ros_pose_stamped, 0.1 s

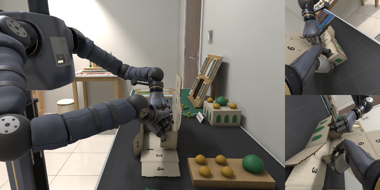R 532 -102 44, 48 14 -86, 3 98 18, 0, tips 16 36 107, 19 50 108, 7 45 62, -10 43 55, -22 42 51. L 479 42 43, 4 -3 -100, -4 100 -3, 4, tips 15 -37 123, 23 -57 123, 6 -56 122, -10 -43 55, -22 -41 51. Base. Camera 532 -797 378, -12 96 -24, 99 11 -2
right_pose: {position: {x: 0.5320, y: -0.1025, z: 0.0444}, orientation: {x: 0.039, y: 0.965, z: 0.081, w: 0.247}}
right_gripper: {position: 0.0000}
right_thumb: {thumb_x: 0.0163, thumb_y: 0.0356, thumb_z: 0.1067}
right_index: {index_x: 0.0194, index_y: 0.0495, index_z: 0.1078}
right_middle: {middle_x: 0.0066, middle_y: 0.0454, middle_z: 0.0624}
right_ring: {ring_x: -0.0098, ring_y: 0.0430, ring_z: 0.0554}
right_little: {little_x: -0.0217, little_y: 0.0419, little_z: 0.0508}
left_pose: {position: {x: 0.4790, y: 0.0420, z: 0.0425}, orientation: {x: -0.021, y: 0.999, z: -0.017, w: 0.018}}
left_gripper: {position: 0.0044}
left_thumb: {thumb_x: 0.0152, thumb_y: -0.0372, thumb_z: 0.1232}
left_index: {index_x: 0.0228, index_y: -0.0569, index_z: 0.1230}
left_middle: {middle_x: 0.0057, middle_y: -0.0563, middle_z: 0.1223}
left_ring: {ring_x: -0.0101, ring_y: -0.0434, ring_z: 0.0546}
left_little: {little_x: -0.0220, little_y: -0.0415, little_z: 0.0508}
base: {forward: 0.0000, left: 0.0000, turn_left: 0.000}

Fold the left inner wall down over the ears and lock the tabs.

right_pose: {position: {x: 0.5340, y: -0.1021, z: 0.0429}, orientation: {x: 0.038, y: 0.965, z: 0.082, w: 0.246}}
right_gripper: {position: 0.0005}
right_thumb: {thumb_x: 0.0163, thumb_y: 0.0325, thumb_z: 0.1067}
right_index: {index_x: 0.0189, index_y: 0.0521, index_z: 0.1087}
right_middle: {middle_x: 0.0065, middle_y: 0.0450, middle_z: 0.0621}
right_ring: {ring_x: -0.0103, ring_y: 0.0439, ring_z: 0.0553}
right_little: {little_x: -0.0213, little_y: 0.0419, little_z: 0.0511}
left_pose: {position: {x: 0.4774, y: 0.0437, z: 0.0273}, orientation: {x: -0.023, y: 1.000, z: -0.015, w: 0.002}}
left_gripper: {position: 0.0000}
left_thumb: {thumb_x: 0.0202, thumb_y: -0.0727, thumb_z: 0.1042}
left_index: {index_x: 0.0210, index_y: -0.0458, index_z: 0.1185}
left_middle: {middle_x: 0.0052, middle_y: -0.0452, middle_z: 0.1166}
left_ring: {ring_x: -0.0105, ring_y: -0.0423, ring_z: 0.0556}
left_little: {little_x: -0.0212, little_y: -0.0414, little_z: 0.0507}
